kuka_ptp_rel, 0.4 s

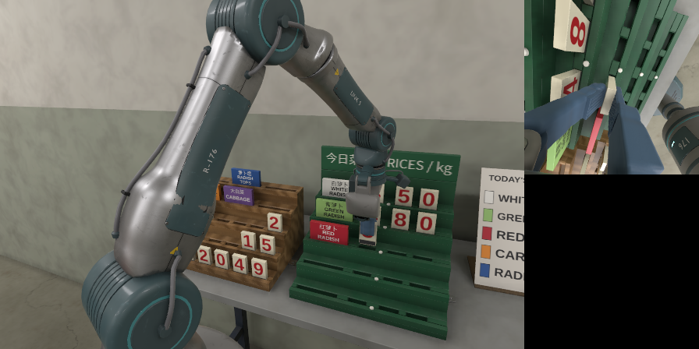R joints 24 28 102 2 46 -115, 539 -221 163, 6 0 -100, -100 1 -6, 11. Torso joints 138. Base. Camera -222 -318 593, 84 42 -35, 42 -90 -6

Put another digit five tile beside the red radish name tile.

PTP_REL {A1 0.00, A2 1.50, A3 0.78, A4 0.08, A5 -2.28, A6 -0.11}
GRIP(0.0)
